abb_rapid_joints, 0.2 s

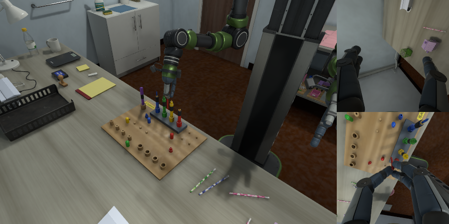R joints 19 -8 115 21 -76 141, 444 -316 229, -3 -7 -100, -94 -34 6, 0, tips 0 -8 145, 12 7 147, -12 3 146. L joints 0 -3 132 0 -110 0, 545 222 406, 86 0 -51, -51 0 -86, 126, tips 0 75 145, 12 -74 147, -12 -74 147. Torso joints 777. Base. Camera 1047 142 775, -60 -46 -65, -60 80 -1
T_ROB_R: MoveAbsJ [18.9,-8.5,115.4,20.7,-76.1,140.7], vmax, fine, tool0;
T_ROB_R: g_MoveTo 0.0;
T_ROB_R: Set_thumb [0.0,-7.7,145.2];
T_ROB_R: Set_index [11.5,7.4,147.4];
T_ROB_R: Set_middle [-11.5,3.2,145.8];
T_ROB_L: MoveAbsJ [0.3,-2.8,132.2,0.0,-110.2,-0.1], vmax, fine, tool0;
T_ROB_L: g_MoveTo 126.1;
T_ROB_L: Set_thumb [0.0,75.2,145.4];
T_ROB_L: Set_index [11.5,-74.1,146.5];
T_ROB_L: Set_middle [-11.5,-74.1,146.5];
Set_torso [777.3];
Set_base [0.0,0.0,0.0];

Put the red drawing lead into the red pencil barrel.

T_ROB_R: MoveAbsJ [13.8,-14.7,121.0,17.3,-74.6,145.3], vmax, fine, tool0;
T_ROB_R: Set_thumb [0.0,-5.1,144.1];
T_ROB_R: Set_index [11.5,2.2,145.8];
T_ROB_R: Set_middle [-11.5,2.5,145.8];
T_ROB_L: MoveAbsJ [0.3,-2.7,132.2,0.1,-110.2,-0.1], vmax, fine, tool0;
Set_base [0.2,0.0,0.0];
